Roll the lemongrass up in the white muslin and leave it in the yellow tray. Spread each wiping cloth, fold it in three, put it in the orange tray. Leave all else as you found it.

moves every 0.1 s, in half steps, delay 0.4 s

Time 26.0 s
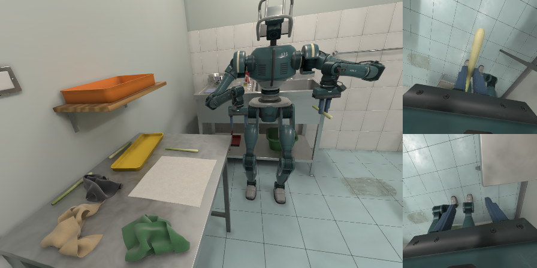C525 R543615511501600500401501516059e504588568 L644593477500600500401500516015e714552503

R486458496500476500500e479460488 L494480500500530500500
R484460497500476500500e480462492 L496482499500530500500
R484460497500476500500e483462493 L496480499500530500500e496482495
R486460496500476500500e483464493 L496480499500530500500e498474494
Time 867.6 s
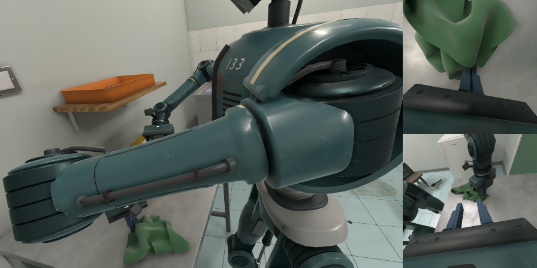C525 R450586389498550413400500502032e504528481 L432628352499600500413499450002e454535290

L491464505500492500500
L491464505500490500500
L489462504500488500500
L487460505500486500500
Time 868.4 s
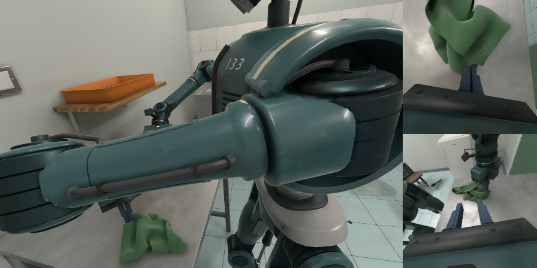C525 R450586389498550413400500502032e504528481 L429615354500600500419500441002e453529289

L487450506500476500500e499474503
L486448507500474500500e501472502
L489450506500474500500e501472502
L496456501500474500500
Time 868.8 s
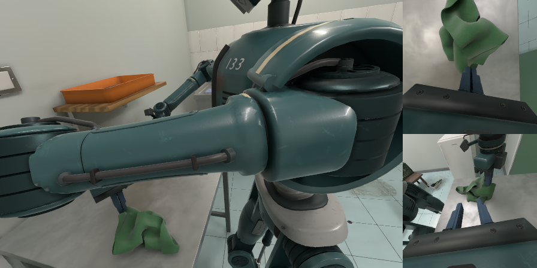C525 R450586389498550413400500502032e504528481 L426606355500600500429500430002e453523290

L503460497500472500500
L507464496500472500500
L507464496499472498500
L507466496499472498500
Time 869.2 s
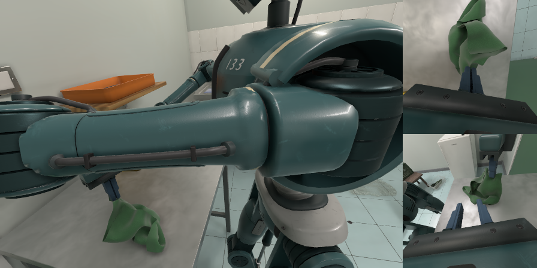C525 R450587389498550413400500502032e504528481 L424595356501600500443501418002e453517290

L507466496500472500500
L509464495500472500500
L509464495500472500500e505470490
L507464496500472500500
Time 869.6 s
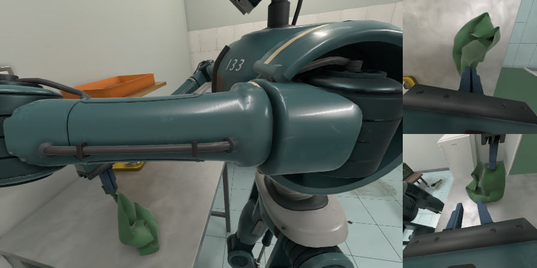C525 R450586389498550413400500502032e504528481 L425587355501600500462501408002e453513287

L507466496500472500500
L509466495499472498500
L508464493500472500500
L507464496500472500500
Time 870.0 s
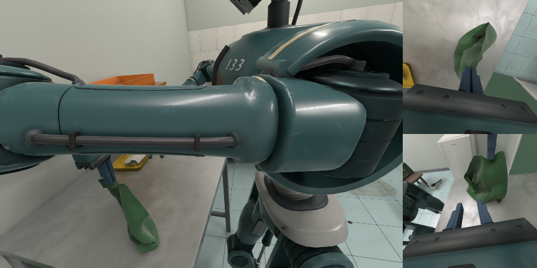C525 R450586389498550413400500502032e504527481 L427580354500600501482501402002e454507285

L507464496500472500500
L509464495500472500500e509472495
L509464495500472500500
L507468496499474498500
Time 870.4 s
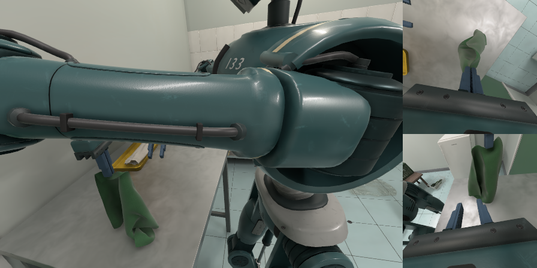C525 R450587389498550413400500502032e504528481 L428572353500600501503501400002e456503283

L504480499499484498500
L501494497500494500500
hold
L500500500
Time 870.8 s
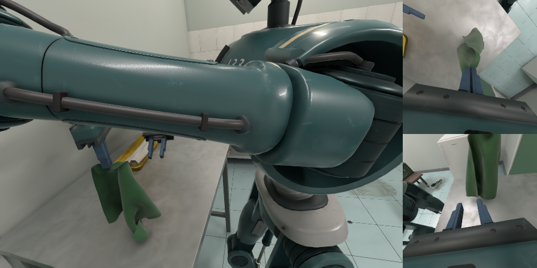C525 R450587389498550413400500502032e504528481 L430564352500600501523501403002e457498282

hold
L502494499500494500500
L505484496500484500500
L507476496500476500500
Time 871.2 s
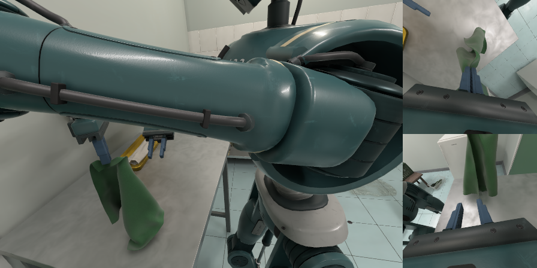C525 R450586389498550413400500502032e504528481 L430563352500600501528501404002e457497282

L509476495500472500500
L509478495500470500500e508478493
L509480495500472500500e509478495
L509482495500472500500e508482493
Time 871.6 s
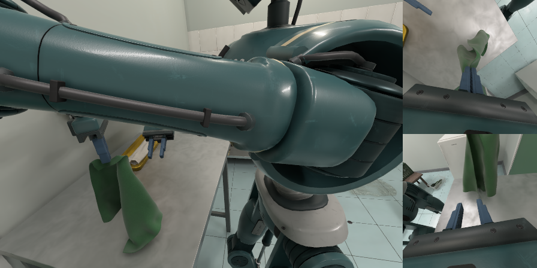C525 R450587389498550413400500502032e504528481 L431561351500600501535501406002e458495281

L508482493500472500500e508484493
L508478493500472500500
L511480494499472498500
L511480494499472498500
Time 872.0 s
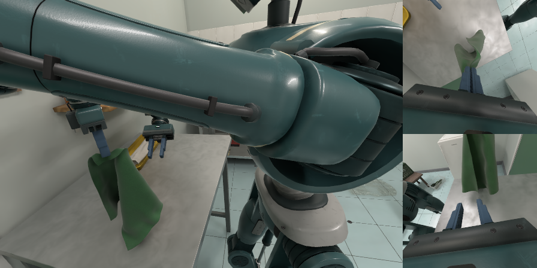C525 R450587389498550413400500502032e504528481 L433556350500600501554501416002e460491280

L509480495500472500500
L509480495500472500500
L509480495500472500500
L508480493500472500500e513480494
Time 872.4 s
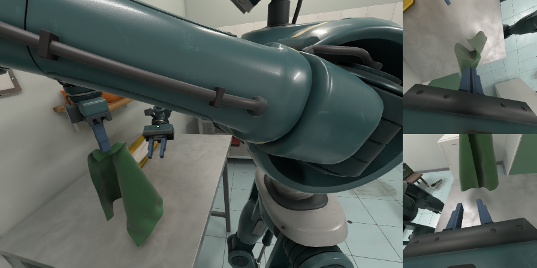C525 R450587389498550413400500502032e504528481 L435552349500600500570500429002e462488278

L508480493500472500500e514478493
L509480495500472500500e513482494
L509482495500474500500e511486494
L509482495500476500500e511486494
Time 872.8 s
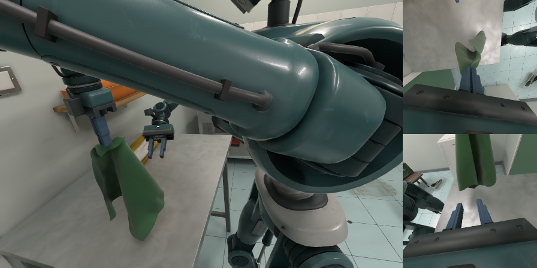C525 R450587389498550413400500502032e504528481 L437547348500600500584501445002e464484277

L507484496500478500500e509486495
L507484496502478499500e509486495
L507486496500480500500
L507486496500482500500
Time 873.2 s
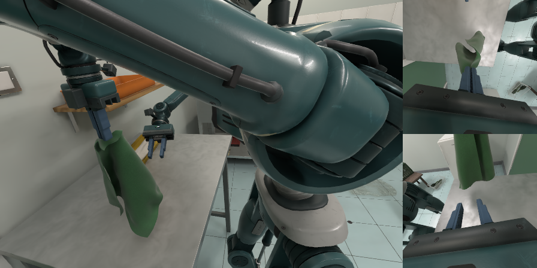C525 R450587389498550413400500502032e504528481 L439543346499600500593501463002e466481276

L505488496499482498500
L505488496500482500500
L503490497500484500500
L506490498500486500500
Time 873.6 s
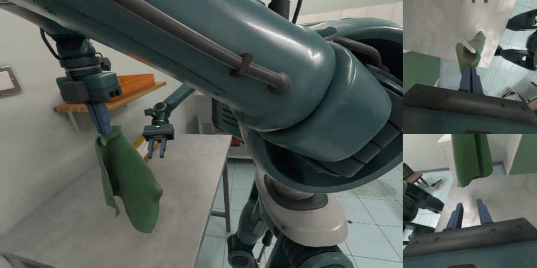C525 R450586389498550413400500502032e504528481 L440540345499600500598501478002e468478275

L504490499500488500500
L504492499500490500500
L503494497500490500500
L501496497500492500500
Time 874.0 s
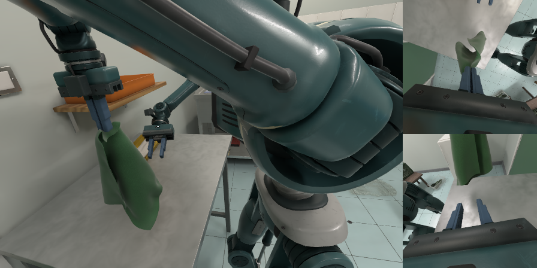C525 R450586389498550413400500502032e504528481 L441538345499600500600501490002e469477274

hold
L500498500
hold
hold
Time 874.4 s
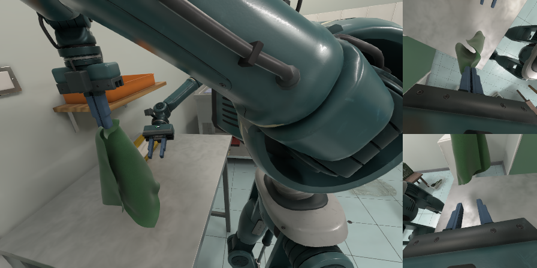C525 R450587389498550413400500502032e504528481 L442536344499600500600501498002e470476274

hold
hold
hold
hold
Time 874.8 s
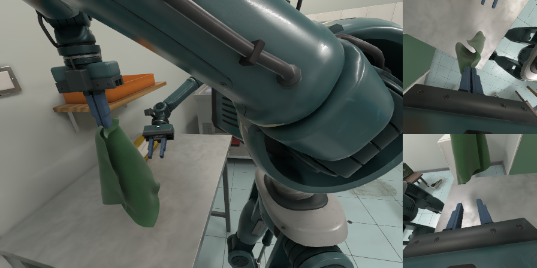C525 R450586389498550413400500502032e504528481 L442536344499600500600501499002e470476274

hold
hold
hold
hold
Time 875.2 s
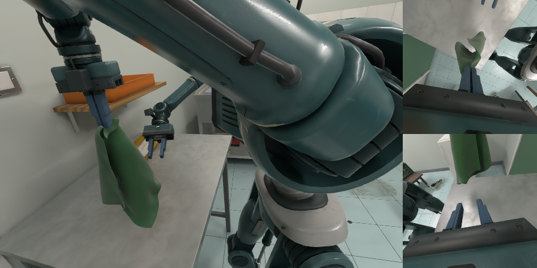C525 R450587389498550413400500502032e504528481 L442536344499600500600501498002e470476274

hold
hold
hold
hold
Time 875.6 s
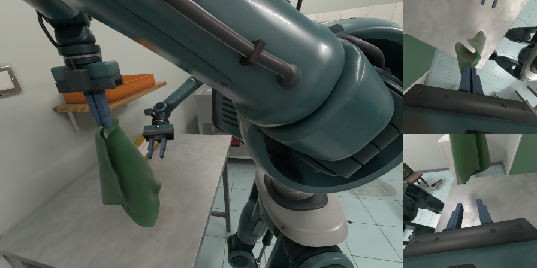C525 R450586389498550413400500502032e504528481 L442536344499600500600501498002e470476274

hold
hold
hold
B500499499
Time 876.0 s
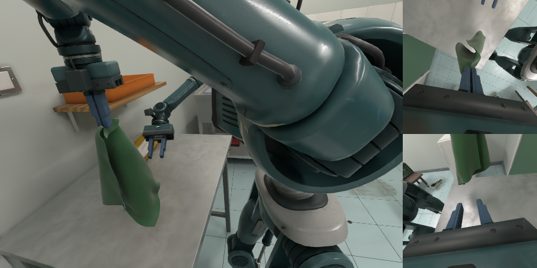C525 R450587389498550413400500502032e504528481 L442536344499600500600501498002e470476274

B499496498
B499491496
B498487494
B498483492
B497480490
B497477489
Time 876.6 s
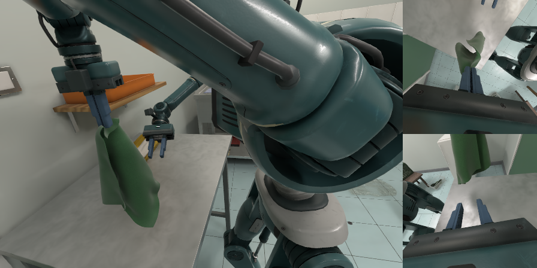C525 R450586390498550413400500502032e505528483 L442536345499600500600501498002e470476276

B496474487
B496471486
B496468485
B495466484
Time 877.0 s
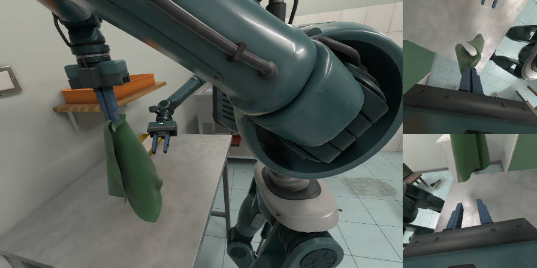C525 R452586401496550414400500505032e510528492 L443536356499600500600501495002e469476287

B495465483
B494463482
B494462481
B494461481
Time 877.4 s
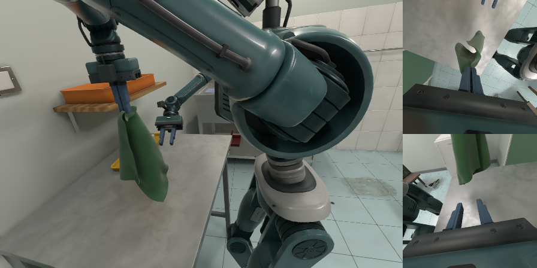C525 R456586417492550414400500509032e518528507 L445536373499600500600501491002e468476303

B495461481
B495461481
B494462481
B494463482
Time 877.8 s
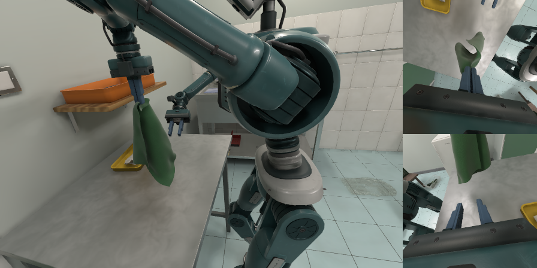C525 R463586438487550414401500515032e530528524 L449536394499600500599501486002e468476324

B494464483
B495465483
B496468484
B496470485
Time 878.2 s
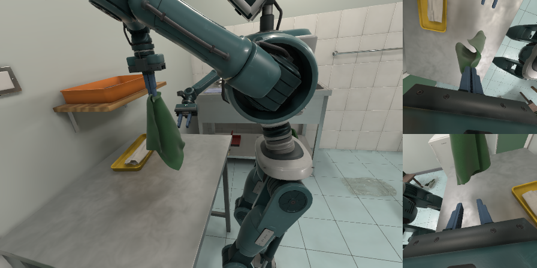C525 R470587459482550415402500520032e542528541 L454536416499600500598501480002e470476344

B496473487
B496476488
B497479490
B498483492
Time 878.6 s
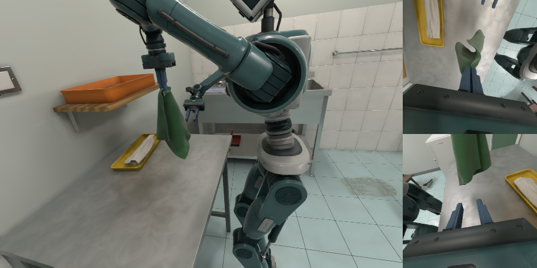C525 R478587477478550416403500525032e553528555 L460536435499600500597501476002e471476362

B498486494
B499490495
B499494497
hold
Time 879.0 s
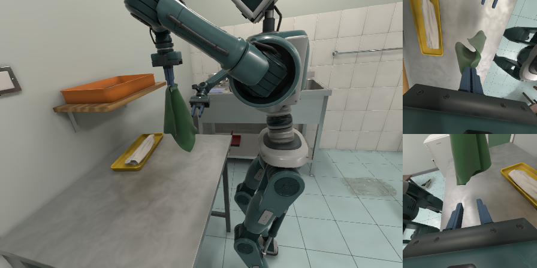C525 R484586489475550417404500528032e561528564 L464536448499600500596501472002e473476373

hold
hold
hold
hold
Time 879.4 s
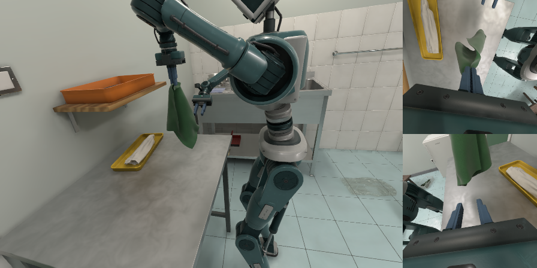C525 R486587493474550417404500529032e563528566 L466536452499600500596501471002e474476377

hold
hold
hold
hold
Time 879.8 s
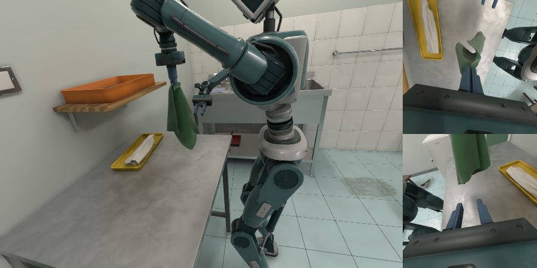C525 R486587493474550417404500529032e563528566 L466536452499600500596501471002e474476377

hold
hold
hold
hold
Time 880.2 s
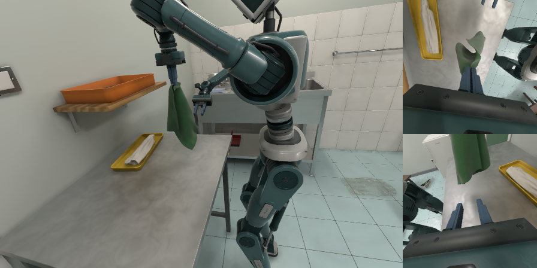C525 R486587493474550417404500529032e563528566 L466536452499600500596501471002e474476377

hold
hold
hold
L500500500500504500500
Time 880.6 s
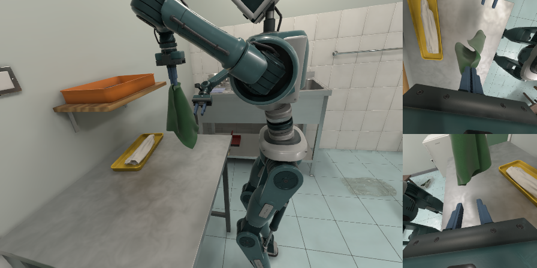C525 R486586493474550417404500529032e563528566 L466536452499600500596501471002e474476377

L500500500500508500500
L500500500500512500500
L500500500500514500500
L500500500500516500500
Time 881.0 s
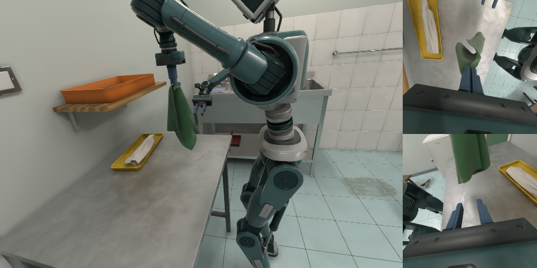C525 R486586493474550417404500529032e563528566 L466536452499600500596501471002e474476377

L500500500500518500500
L500500500500520500500
L500500500500520500500
L500500500500522500500
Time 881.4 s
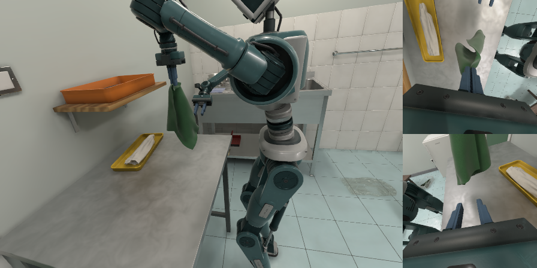C525 R486587493474550417404500529032e563528566 L466536452499600500593501462002e473477377

L500498500500522500500
L500500500500522500500e500500500
L500500500500522500500
L500500500500522500500
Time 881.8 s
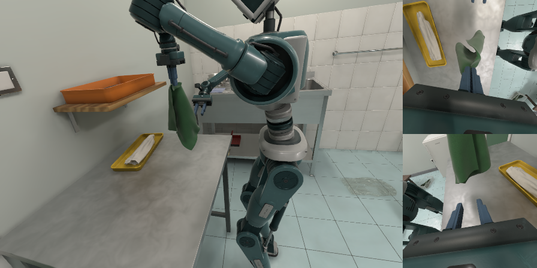C525 R486587493474550417404500529032e563528566 L466536452500600501586501449002e472478376

L500500500500522500500
L500500500500522500500
L500500500500522500500
L500500500500522500500
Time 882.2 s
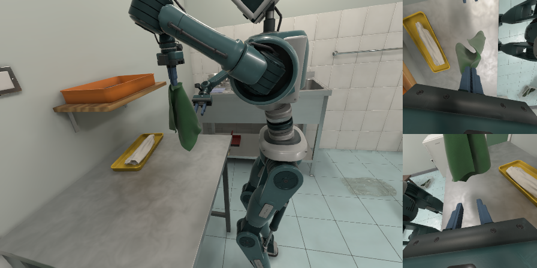C525 R486586493474550417404500529032e563528566 L466536452500600501576501436002e472479376

L500500500500522500500
L500500500500522500500
L500500500500522500500e500500500
L500500500500522500500
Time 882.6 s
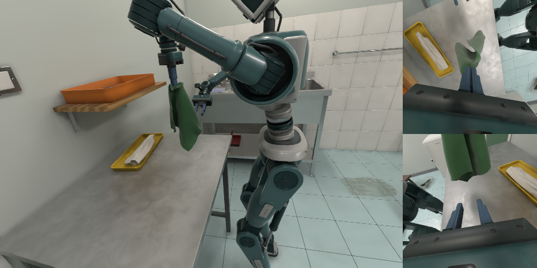C525 R486586493474550417404500529032e563528566 L466536452500600501565501424002e470481376

L500500500500522500500
L500500500500520500500
L500500500500518500500
L500500500500516500500
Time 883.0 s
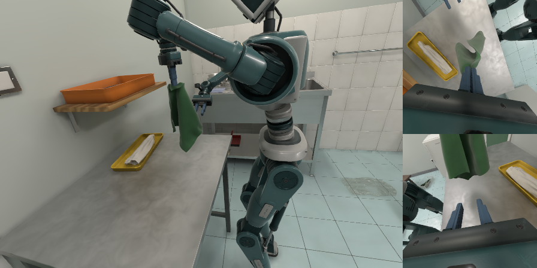C525 R486586493474550417404500529032e563528566 L466536452500600501552501414002e470481376

L500500500500514500500
L500500500500512500500
L500500500500508500500
hold
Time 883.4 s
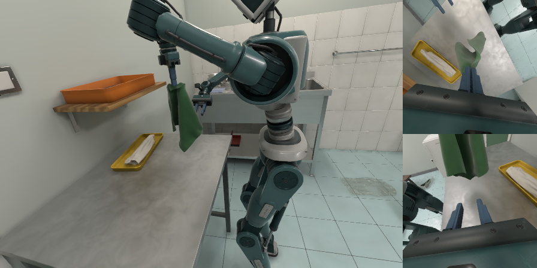C525 R486587493474550417404500529032e563528566 L466536452500600501539501408002e469483376

hold
hold
hold
hold
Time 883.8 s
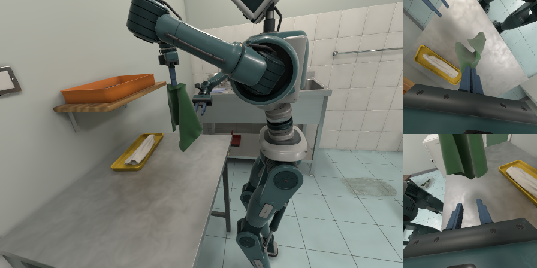C525 R486587493474550417404500529032e563528566 L466536452500600501532501405002e469483376

hold
hold
hold
hold
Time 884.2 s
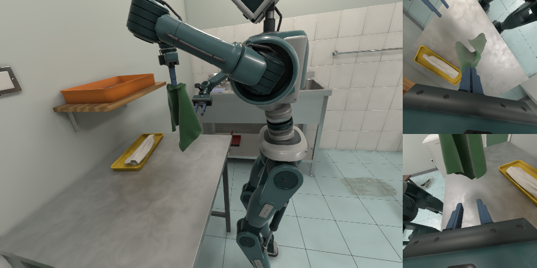C525 R486586493474550417404500529032e563528566 L466536452500600501532501405002e469483376

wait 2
L500500500500504500500
L500500500500508500500
L500500500500510500500
L500500500500512500500
L500500500500512500500
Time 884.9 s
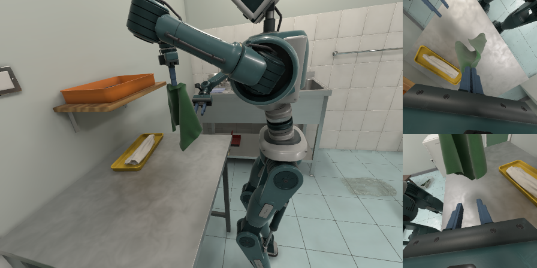C525 R486586493474550417404500529032e563528566 L466536452500600501531501405002e469483376

L500500500500514500500
L500498500501516502500
L500500500501516502500e502496499
L500500500500516500500
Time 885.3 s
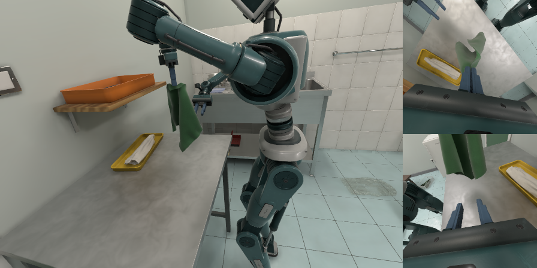C525 R486587493474550417404500529032e563528566 L466536452500600501523501403002e468484376

L500500500500516500500
L500500500500516500500
L500500500500518500500
L500500500500518500500
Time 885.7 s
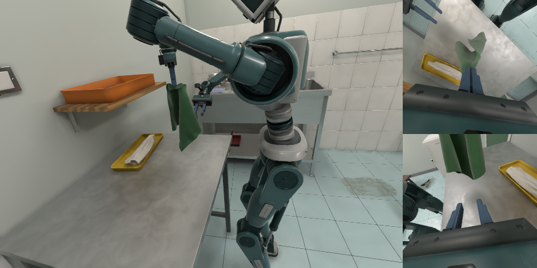C525 R486586493474550417404500529032e563528566 L466536452500600501511501401002e468484376

L500500500500516500500
L500500500500516500500
L500500500500516500500
L500500500500516500500
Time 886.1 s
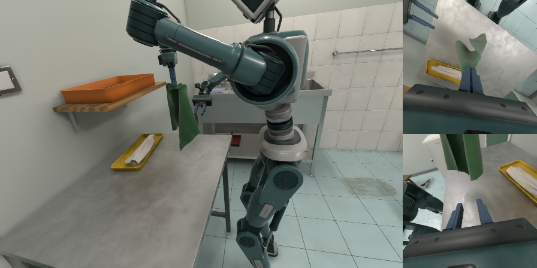C525 R486587493474550417404500529032e563528566 L466536452500600501499501400002e468485376

L500500500500516500500
L500500500500516500500
L500500500500516500500
L500500500500514500500
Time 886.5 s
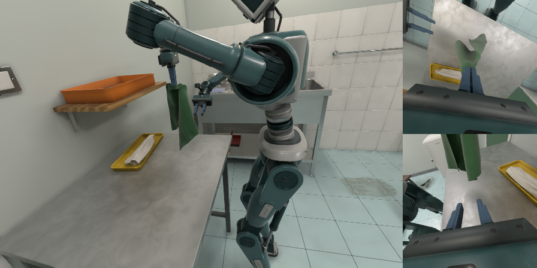C525 R486587493474550417404500529032e563528566 L466536452500600501487501401002e467487376

L500500500500510500500e503496501
L500500500500508500500
L502498499500508500500
hold
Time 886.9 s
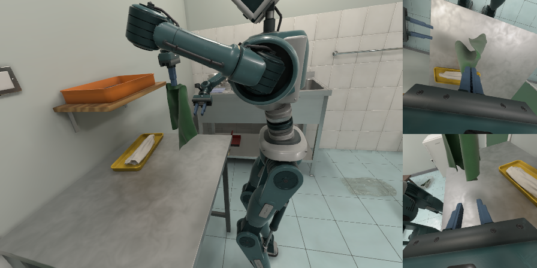C525 R486587493474550417404500529032e563528566 L466536452500600501476501403002e467488376

L500500500
hold
hold
hold
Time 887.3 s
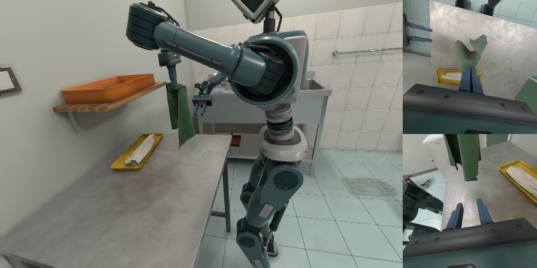C525 R486586493474550417404500529032e563528566 L466536452500600501471501404002e467487376

hold
hold
hold
hold
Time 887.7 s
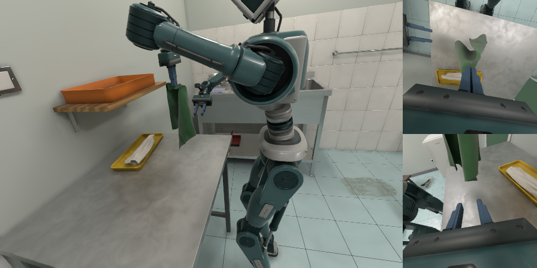C525 R486586493474550417404500529032e563528566 L466536452500600501471501404002e467487376

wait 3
R502496487496500501508
R503490472492500503500
R504486456491498503500
R506484449489498504500
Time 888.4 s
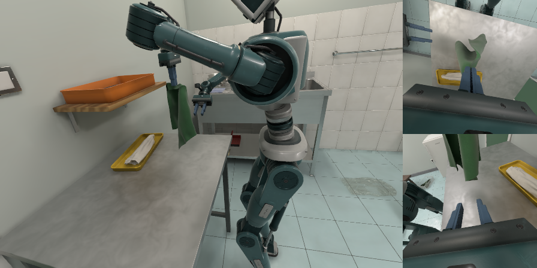C525 R486587493474550417404500529032e563528566 L466536452500600501471501404002e467487376

R507482445489498504500
R507482445486498503500
R505482446486498503500e490524497
R505482447487498505500e492530494
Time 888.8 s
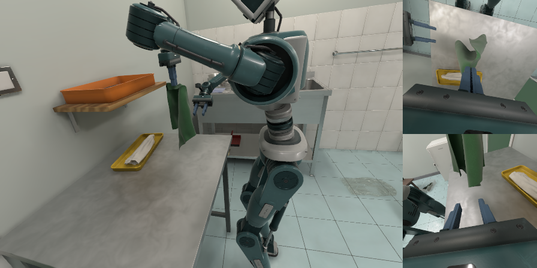C525 R487584485474544414404500529040e562529566 L466536452500600501471501404002e467487376

R506486456491500503500e494524496
R504488469492500503500e496522495
R501494483e499518496
R500498494e499508498
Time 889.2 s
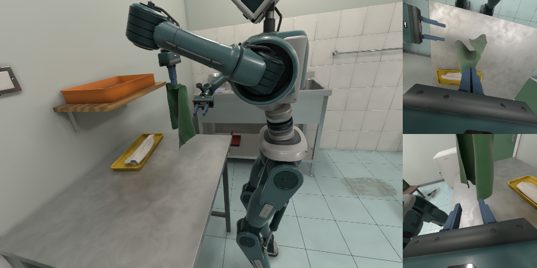C525 R488580473474534410404500527040e559534565 L466536452500600501471501404002e467487376

hold
hold
R497502492500500500494
R495504480
